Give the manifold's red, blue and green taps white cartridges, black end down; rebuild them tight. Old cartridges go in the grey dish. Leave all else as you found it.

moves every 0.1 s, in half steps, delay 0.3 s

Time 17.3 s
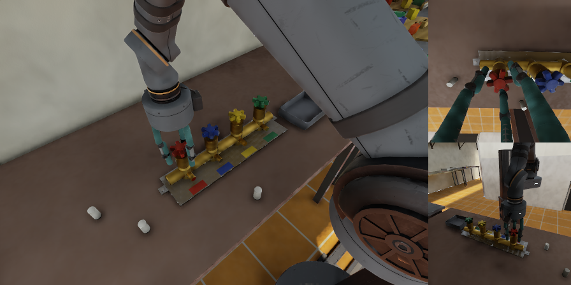C547 R468613345500600500513500599051e496496316

R502500499500500500490
R502500499500500500490
R502500499500494500500
R502500499500464500500
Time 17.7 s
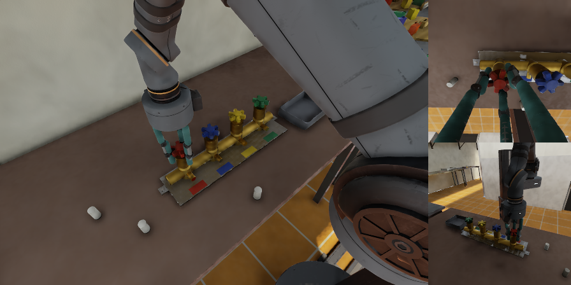C547 R468613345500600500513500599039e496496316

R502500499500428500500
R502500499500404500500
R502500499500394500500
R502500499500390500500
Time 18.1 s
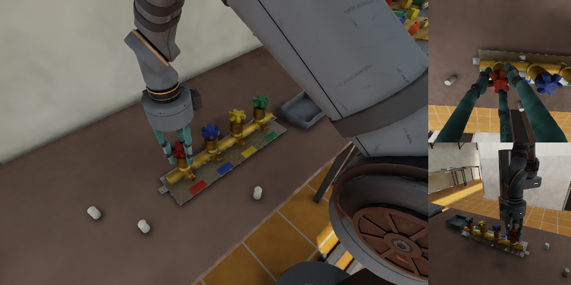C547 R468613345500600500502500600039e496496316

R500500500500388500500
R500500500500388500500
R500500500500390500500
R500500500500390500500
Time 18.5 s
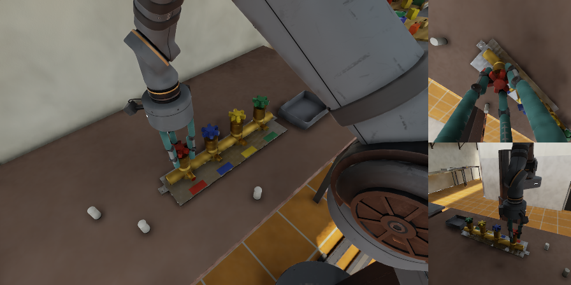C547 R468613345500600500432500574039e496495318

R500500500500388500500
R500500500500388500500
R500500500500390500500
R500500500500390500500
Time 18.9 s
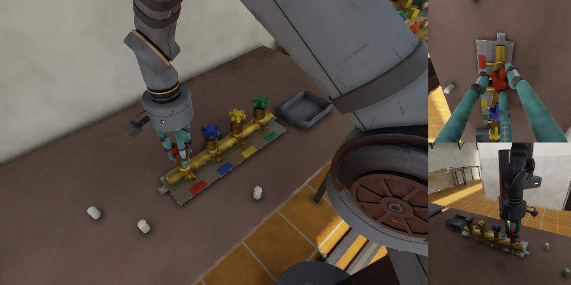C547 R468613345500600500400500500039e496494319

R500500500500390500500
R500500500500390500500
R500500500500390500500
R500500500500388500500
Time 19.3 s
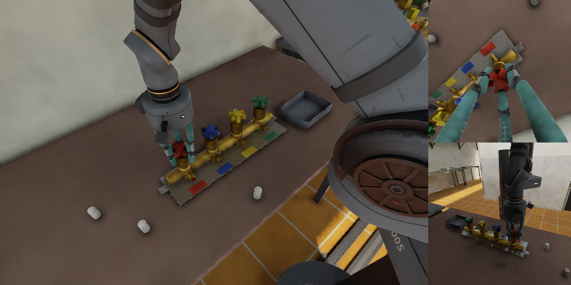C547 R468613345500600500433500426039e497493321

R500500500500388500500
R500500500500390500500
R500500500500390500500
R500500500500390500500
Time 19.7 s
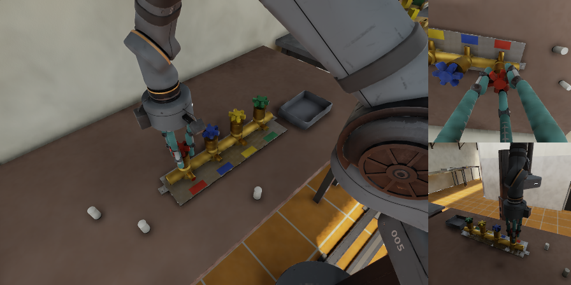C547 R468613345500600500510500401039e497492323

R500500500500390500500
R500500500500388500500
R500500500500390500500
R500500500500398500500
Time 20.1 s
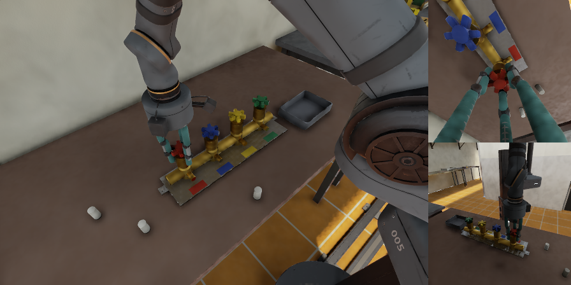C547 R468613345500600500580500440039e498492324

R500500500500414500500
R500500500500448500500
hold
hold
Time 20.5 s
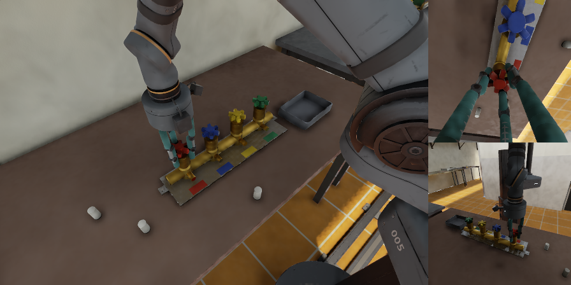C547 R468613345500600500599500517039e500493325

hold
R500500500500500500519
hold
hold
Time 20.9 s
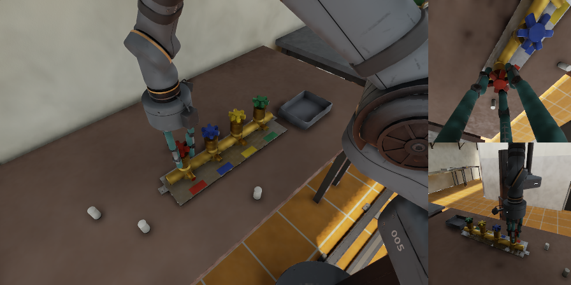C547 R468613345500600500592500539039e500493326

hold
hold
hold
R500500500500520500500
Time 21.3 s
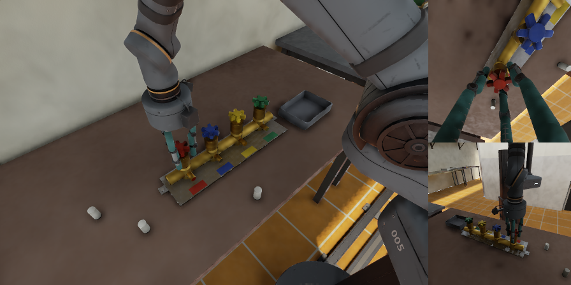C547 R468613345500600500592500539054e500493326

R500500500500554500500
R500500500500584500500
R500500500500602500500
R500500500500610500500
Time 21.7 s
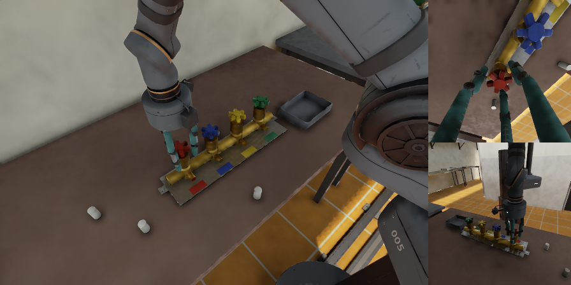C547 R468613345500600500594500533058e500493326

R500500500500610500500
R502500499500610500500
R502500499500610500500
R500500500500612500500
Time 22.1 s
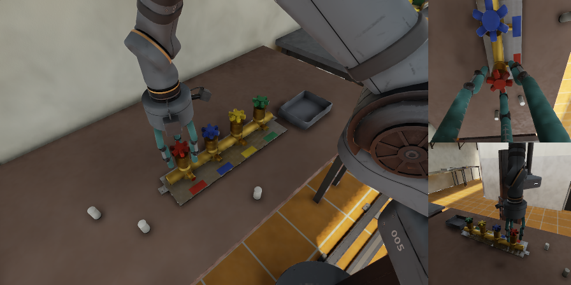C547 R468613345499600500593500464058e499492325

R500500500500612500500
R500500500499610498500
R500500500500610500500
R500500500500610500500
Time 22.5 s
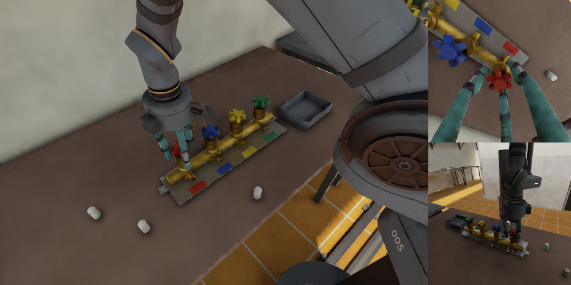C547 R468613345499600500536500407058e498492323

R500500500500610500500
R500500500500610500500
R498500501500610500500
R500500500500610500500
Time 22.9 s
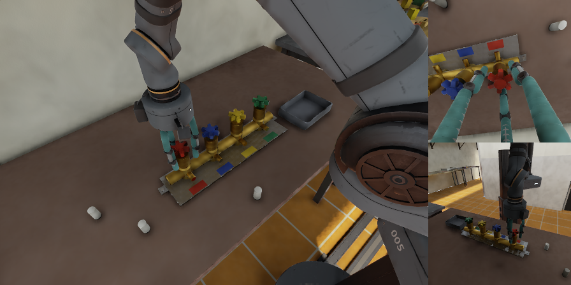C547 R468613345500600500455500411058e497492322

R500500500502610499500
R500500500502612499500
R499500498500610500500e500500496
R500500500500610500500
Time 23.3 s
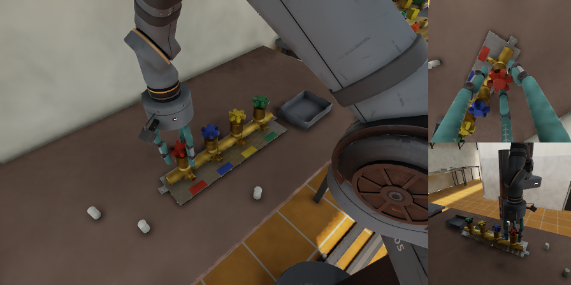C547 R468613345500600499404499473058e496493320

R501500502500610500500
R500500500500610500500
R499500498500610500500
R500500500502606499500
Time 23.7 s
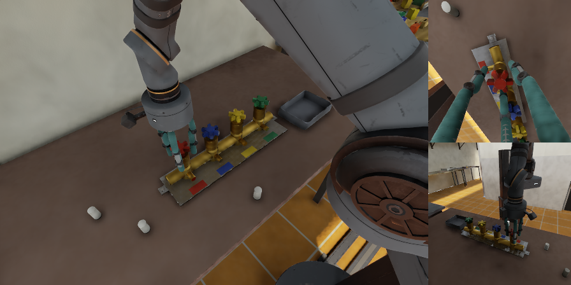C547 R468613345500600500415500553058e496494319

R500500500502596499500
R500500500500570500500
R500500500500532500500
hold
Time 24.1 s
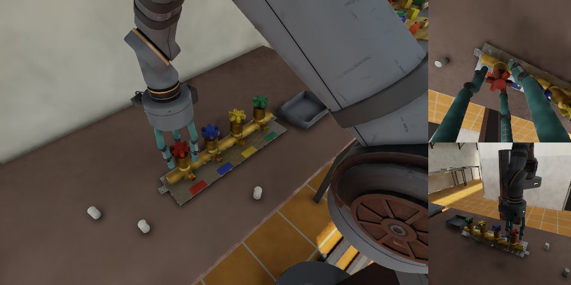C547 R468613345500600500481500598058e496495317

hold
R499500498500500500500
hold
R500500500
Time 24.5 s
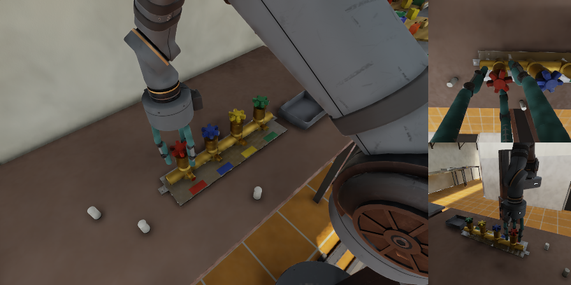C547 R468613345500600500513500599058e496495316

R500500500500500500460
R500500500500500500460
R500500500500500500460
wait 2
R500500500500500500460
R500500500500500500460
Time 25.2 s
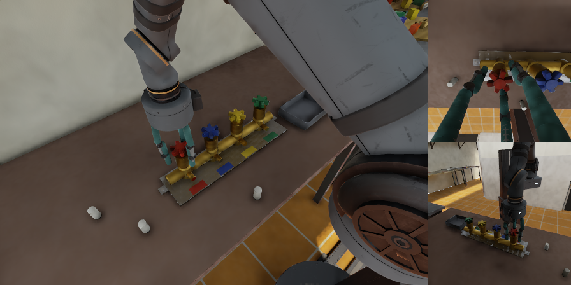C547 R468613345500600500513500599058e496495316

R500500500500500500460
R500500500500500500490
R500500500500500500490
R500500500500480500490
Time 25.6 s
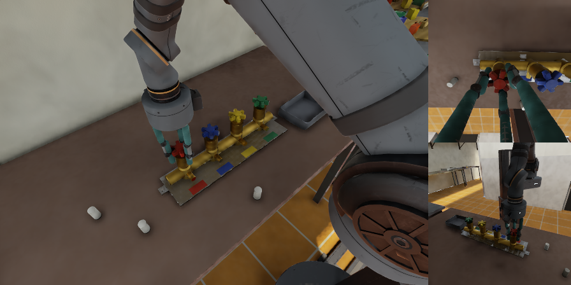C547 R468613345500600500513500599039e496495316

R500500500500444500500
R500500500500416500500
R500500500500398500500
R500500500500392500500
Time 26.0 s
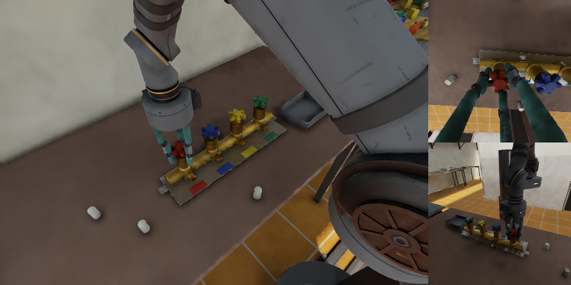C547 R468613345500600500501500600039e496495316

R500500500500390500500
R500500500500388500500
R500498500500388500500
R500498500500390500500
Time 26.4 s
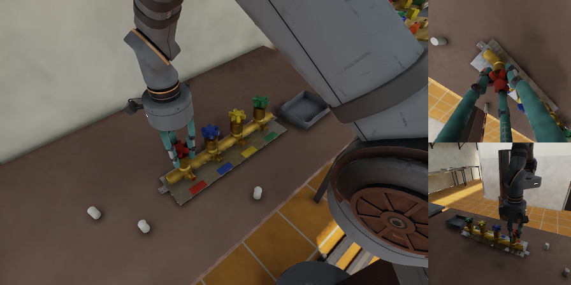C547 R468613345500600500432500574039e496494318

R500498500500390500500
R500498500500388500500
R500498500500388500500
R500500500500390500500
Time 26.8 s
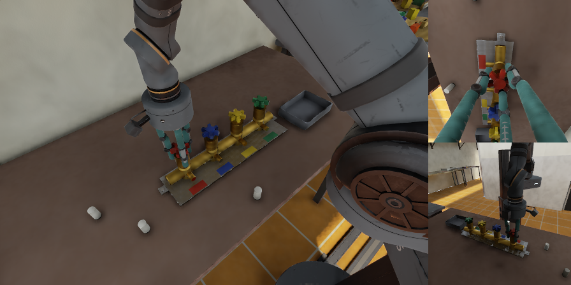C547 R468612345500600500400500499039e496493319

R500500500500390500500
R500500500500390500500
R500500500500388500500
R500500500500388500500
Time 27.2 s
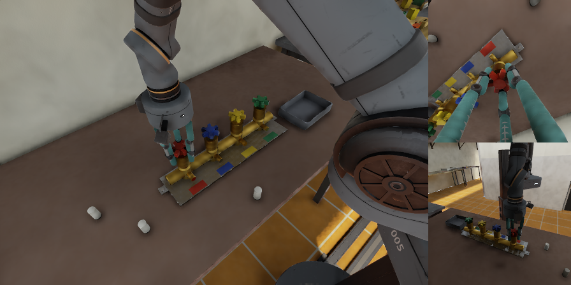C547 R468612345500600500433500426039e497493321

R500500500500390500500
R500500500500390500500
R500498500500388500500
R500498500500388500500
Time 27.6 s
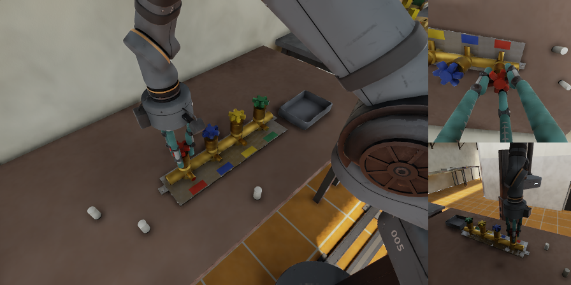C547 R468612345500600500510500400039e498492323

R500498500500390500500
R500500500500390500500
R500500500500390500500
R500500500500394500500
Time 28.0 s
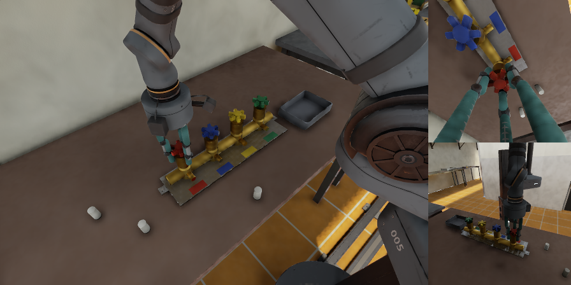C547 R468612345500600500581500441039e499492324

R500500500500402500500
R500500500500430500500
R500500500500466500500
hold
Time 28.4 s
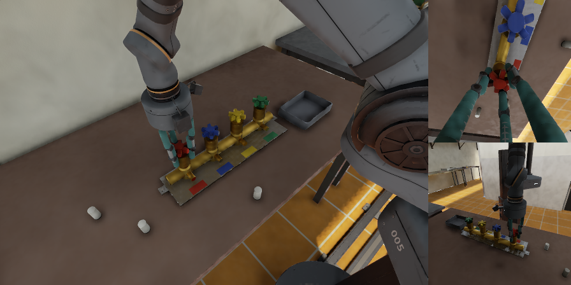C547 R468612345500600500599500516039e500492325

hold
R500500500500502500519
hold
R500500500500500500500
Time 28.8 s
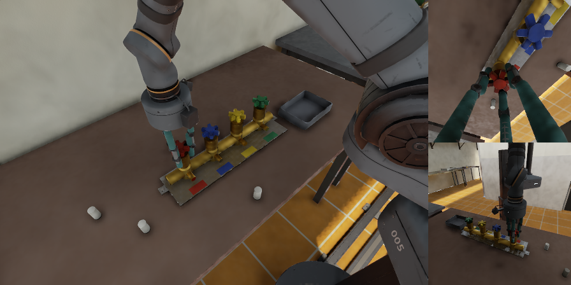C547 R468612345500600500592500539039e500493326

hold
hold
hold
R500500500500506500500
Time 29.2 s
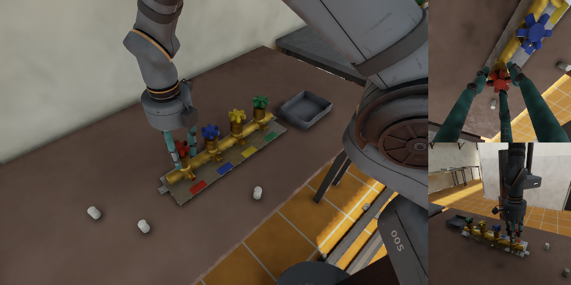C547 R468612345500600500592500539054e500493326

R500500500500536500500
R500500500500572500500
R500500500500596500500
R500500500500604500500
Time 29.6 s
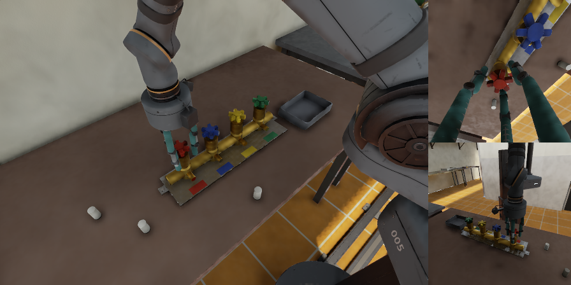C547 R468612345500600500594500534058e500493326

R500500500500608500500
R500500500500612500500
R500500500500612500500
R500500500500610500500
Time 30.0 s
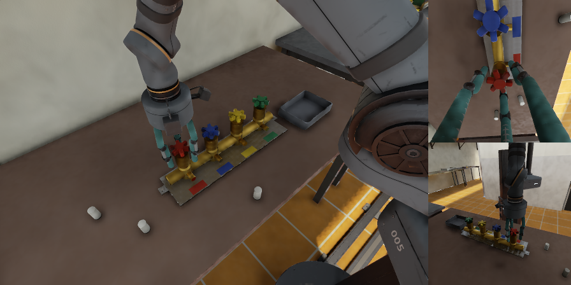C547 R468612345500600500593500464058e499492325

R500500500500610500500
R500500500500610500500
R500500500500612500500
R500500500500610500500
